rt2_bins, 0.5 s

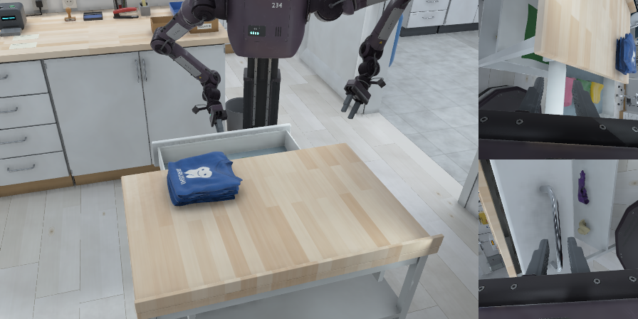R 89 -169 717, 82 27 -50, -48 -16 -87, 26. L 172 338 886, 67 -43 -61, 22 -67 71, 40. Base. Camera 1731 -52 1713, -82 -2 -56, -3 100 2

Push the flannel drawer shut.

0 141 132 120 128 128 128 195 128 128 128 128 128 128 162 128 128 128
